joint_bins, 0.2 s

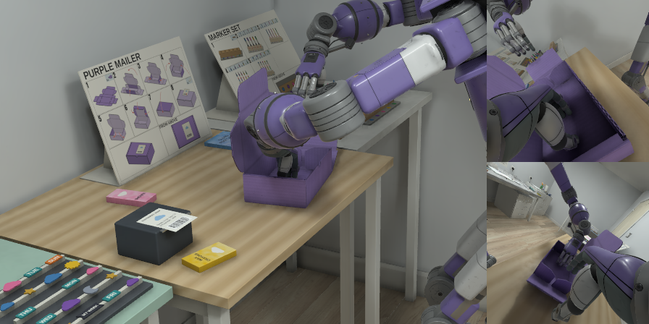R joints 81 66 -66 108 115 -55 -59, 432 -165 927, 2 20 -98, 10 97 20, 77, tips 15 0 125, 21 92 125, 4 92 125, -12 93 121. L joints 89 43 -90 92 101 -49 -59, 449 81 797, 1 1 -100, 9 100 1, 40, tips 15 -18 124, 21 -72 124, 4 -75 125, -12 -76 121. Torso joints 435. Base. Camera 42 1823 1548, 26 -90 -36, -96 -26 -5

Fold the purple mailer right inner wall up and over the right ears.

120 133 131 125 140 132 113 148 128 134 128 128 121 128 128 122 128 128 120 128 128 128 128 128 128 128 128 110 128 128 128 128 128 128 128 128 128 128 128 128 128 128 128 128
